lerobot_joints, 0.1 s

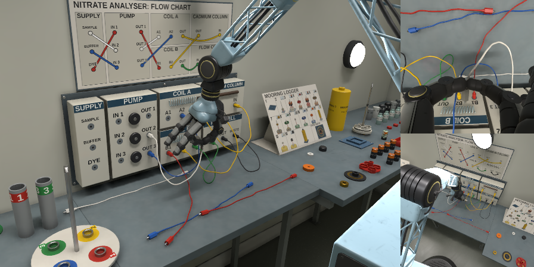R joints 15 36 15 102 -16 33 -69, 773 -43 197, 17 -1 -98, 19 98 3, 0, tips 0 -12 159, 30 117 163, 0 7 162, -30 119 161. Torso joints 521. Base. Camera 13 701 652, 67 -65 -37, -68 -73 3
{"j1.pos": 14.8, "j2.pos": 36.4, "j3.pos": 15.1, "j4.pos": 102.4, "j5.pos": -16.0, "j6.pos": 33.1, "j7.pos": -69.4, "grip.pos": 0, "thumb_x.pos": 0.0, "thumb_y.pos": -12.3, "thumb_z.pos": 159.1, "index_x.pos": 30.3, "index_y.pos": 116.9, "index_z.pos": 163.0, "middle_x.pos": 0.0, "middle_y.pos": 7.4, "middle_z.pos": 161.8, "ring_x.pos": -30.3, "ring_y.pos": 119.0, "ring_z.pos": 161.5, "t1.pos": 521.2, "forward.pos": 0.0, "left.pos": 0.0, "turn_left.pos": 0.0}

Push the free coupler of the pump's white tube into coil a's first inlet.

{"j1.pos": 12.7, "j2.pos": 39.9, "j3.pos": 16.2, "j4.pos": 93.3, "j5.pos": -16.8, "j6.pos": 39.3, "j7.pos": -71.3, "grip.pos": 0, "thumb_x.pos": 0.0, "thumb_y.pos": -7.1, "thumb_z.pos": 155.8, "index_x.pos": 30.3, "index_y.pos": 117.0, "index_z.pos": 162.8, "middle_x.pos": 0.0, "middle_y.pos": -0.4, "middle_z.pos": 157.0, "ring_x.pos": -30.3, "ring_y.pos": 116.9, "ring_z.pos": 162.5, "t1.pos": 521.3, "forward.pos": 0.0, "left.pos": 0.0, "turn_left.pos": 0.0}
